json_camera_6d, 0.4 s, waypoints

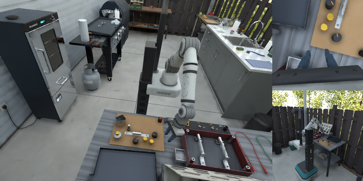R 196 284 881, -31 76 56, -23 -64 74, 40. Base. Camera 1726, 7 -77 -63
{"arm": {"position": [0.196, 0.284, 0.881], "rotation": [-0.922, -0.102, -0.373, -0.227, -0.637, 0.736], "gripper": 0.040}, "base": [0.000, 0.000, 0.000]}

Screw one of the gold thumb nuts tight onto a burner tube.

{"arm": {"position": [0.103, 0.295, 0.905], "rotation": [-0.993, -0.116, 0.032, 0.099, -0.632, 0.769], "gripper": 0.040}, "base": [0.000, 0.000, 0.000]}
